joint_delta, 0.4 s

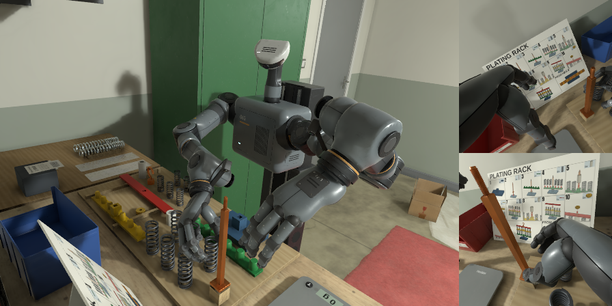R joints 80 -1 -68 67 38 -44 105, 576 367 1030, -9 73 -68, 99 11 -1, 42, tips 17 18 124, 26 76 124, 6 76 124, -13 40 67. L joints 34 88 0 79 98 -84 6, 560 529 1173, 0 -26 -97, -100 1 0, 96, tips 17 13 122, 29 -106 123, 6 -107 125, -18 -107 121. Torso joints 622. Camera 898 806 1486, -59 -72 -38, -79 61 6

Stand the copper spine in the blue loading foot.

R563459421418540565557485t500508500i500493500m500493500r500500501 L503500498500499499501500
